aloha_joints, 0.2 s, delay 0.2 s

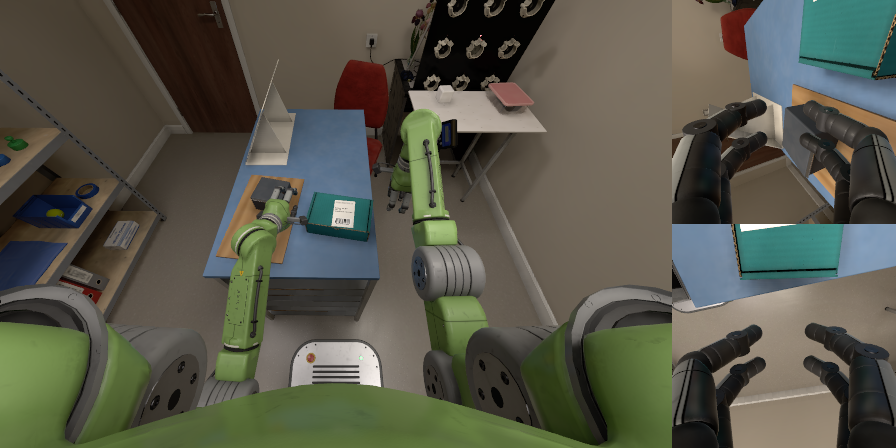R joints -1 -2 90 23 59 -146 71, 543 -187 1017, 0 0 -100, 98 -18 0, 40, tips 18 -28 147, 18 28 147, -18 28 147, -18 -28 147. L joints -3 -43 55 100 21 -59 10, 553 150 1008, 87 -13 -47, -46 7 -88, 34, tips 18 26 147, 18 -24 147, -18 -25 147, -18 25 147. Torso joints 737. Base. Head 0 57. Camera 102 0 1570, 54 0 -84, 0 -100 0
[-0.060, -0.749, 0.963, 1.747, 0.374, -1.027, 0.173, 0.27, 0.018, 0.026, 0.147, 0.018, -0.024, 0.147, -0.018, -0.025, 0.147, -0.018, 0.025, 0.147, -0.024, -0.028, 1.577, 0.409, 1.026, -2.555, 1.233, 0.32, 0.018, -0.028, 0.147, 0.018, 0.028, 0.147, -0.018, 0.028, 0.147, -0.018, -0.028, 0.147, 0.737, 0.000, 0.000, 0.000, 0.002, 0.998]

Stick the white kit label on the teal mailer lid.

[-0.002, -0.749, 1.040, 1.768, 0.467, -1.155, 0.165, 0.35, 0.018, 0.030, 0.147, 0.018, -0.029, 0.146, -0.018, -0.030, 0.147, -0.018, 0.030, 0.147, -0.024, -0.028, 1.577, 0.410, 1.026, -2.555, 1.233, 0.31, 0.018, -0.028, 0.147, 0.018, 0.028, 0.147, -0.018, 0.028, 0.147, -0.018, -0.028, 0.146, 0.737, 0.000, 0.000, 0.000, 0.001, 0.998]
